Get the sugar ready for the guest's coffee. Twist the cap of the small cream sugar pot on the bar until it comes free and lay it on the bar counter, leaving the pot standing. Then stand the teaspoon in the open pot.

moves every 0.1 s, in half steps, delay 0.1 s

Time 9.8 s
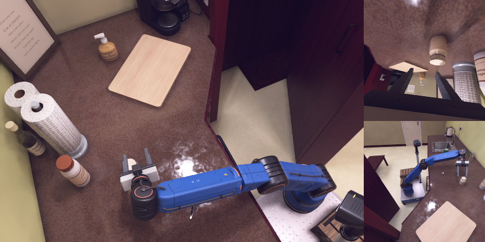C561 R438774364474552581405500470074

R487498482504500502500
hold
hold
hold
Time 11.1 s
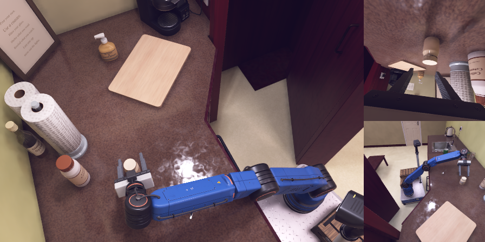C561 R434774361474550583405500470074

R484522501501498501500
R491530502
R498530504
R501526501
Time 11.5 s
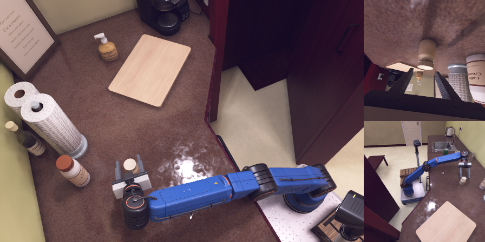C561 R431780362473549583405500469074

R501518501
R503506500
hold
hold
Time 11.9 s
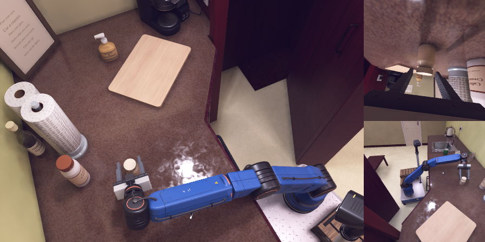C561 R431784362473550583405500469074

R503496500500500500460
R503496500500500500460
R504494499500500500460
R504494499
hold
R503496500500500500460
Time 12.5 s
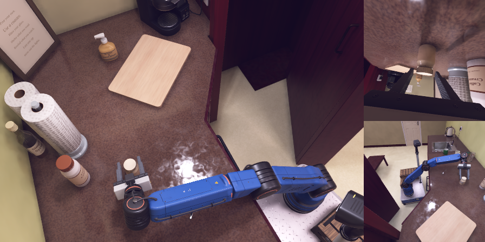C561 R431784362473550583405500469056

R503496500500500500490
R503496500500500500490
R503496500500500500490
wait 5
R501508504497500500500
R500522508
R497532508496500498500
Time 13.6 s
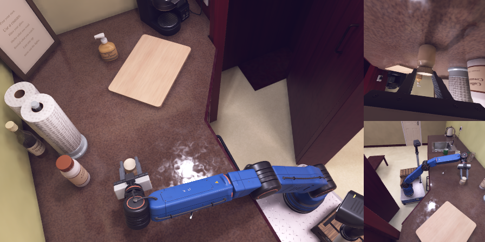C561 R431784362473550582405500469050

R494538508
R493540507494494500500
R490540507493488498500
R488540505494482497500
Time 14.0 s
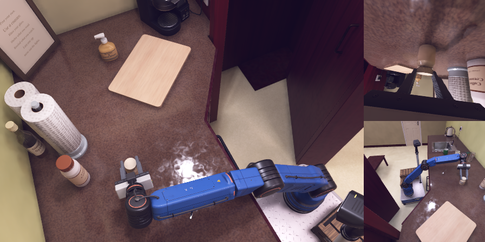C561 R431784363470550581406499466050

R490540504494478497500
R489540502494476497500
R489540502494476497500
R490540501496476496500
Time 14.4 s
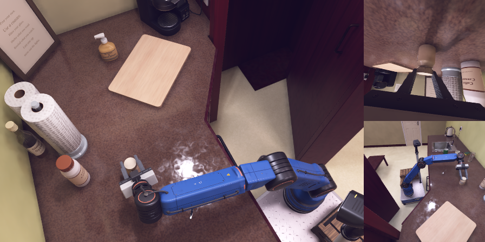C561 R431784363458550576412499452050

R489540500496476496500
R489540500496476496500
R489540500496476496500
R489542500496478496500
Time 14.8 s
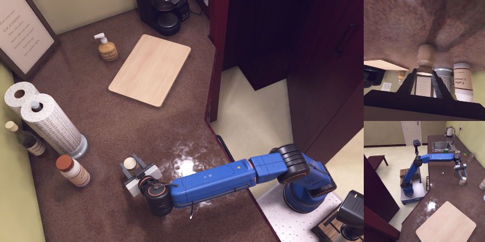C561 R430784362445550567423499437050

R489542500496478496500
R489542500496476496500
R487542498496476496500
R489542497496478493500
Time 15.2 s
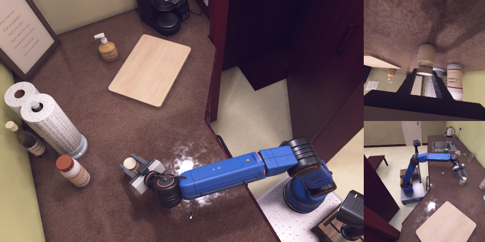C561 R429784362434549556435499424050

R489542497496476493500
R487540495497470494500
R487540495497466494500
R490540495497468494500
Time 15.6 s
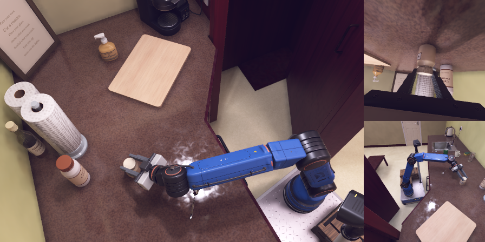C561 R428784361424549542452500412050

R492538497497476494500
R499520496499488496500
R503504494500496497500
R503498494
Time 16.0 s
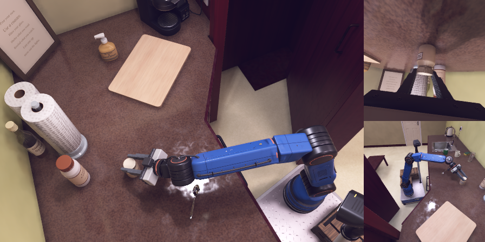C561 R428784360418549530465500406050

hold
hold
R500510500500500494500
R499520501502498490500
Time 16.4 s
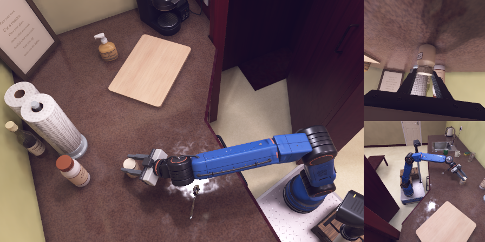C561 R428784360419550530465500406050

R499522499502488490500
R497522497503474492500
R496522496503464492500
R497522494505458493500
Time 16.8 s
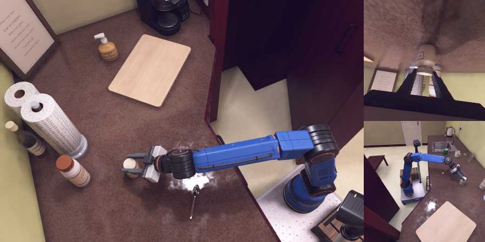C561 R428784359416551519478500402050

R497522494506458495500
R497522494506460495500
R496522493506460495500
R496522493506460495500
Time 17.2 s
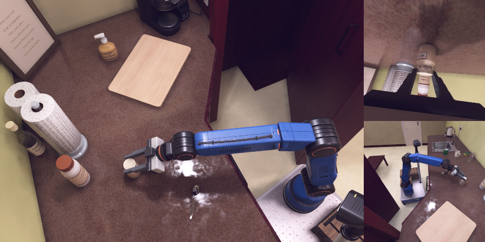C561 R428784358415551493509500400050

R497522494506458497500
R499522493506456497500
R499520490507452496500
R499520490507448499500
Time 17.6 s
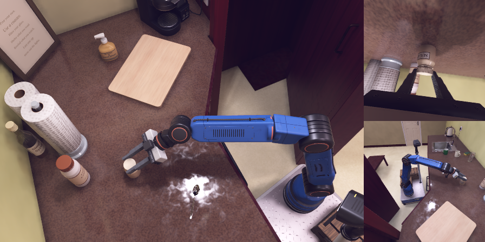C561 R429784356421552466540500408050

R499520490507448499500
R500520492507448499500
R500518492506448500500
R500518492506448500500
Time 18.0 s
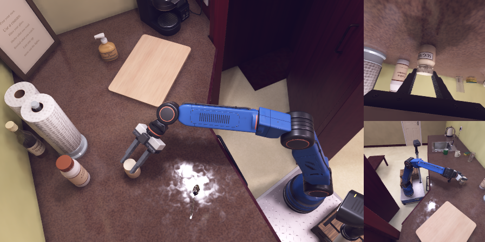C561 R430784355440552439571501430050

R502518493506448503500
R503518492506446503500
R502518493506446503500
R500518494503454503500
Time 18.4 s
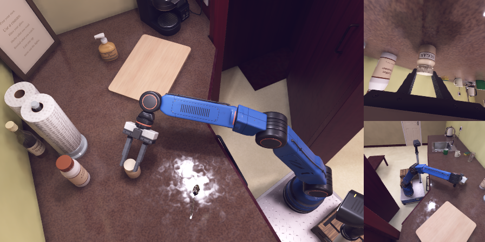C561 R431784354468552421593501463050

R502518496503462503500
R500512497503474503500
R499500501497488500516
R499496501497496500500
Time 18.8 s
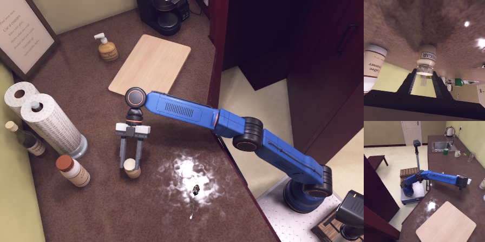C561 R432784354487551415599500485050

hold
R501496499
hold
hold
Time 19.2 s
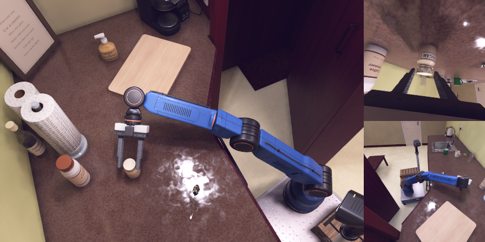C561 R431784354488551415599499486066

R504494499
R501494499500510500500
R500496500500526500500
R499494501500540500500
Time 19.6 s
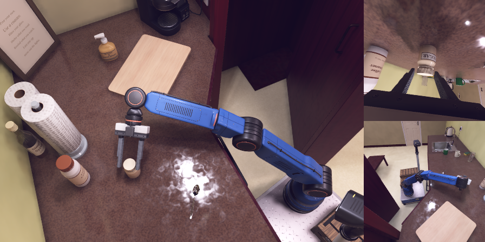C561 R431784354484550415598499481066

R497496503503552500500
R496498504504558499500
R498496504504562499500
R497496506504564499500
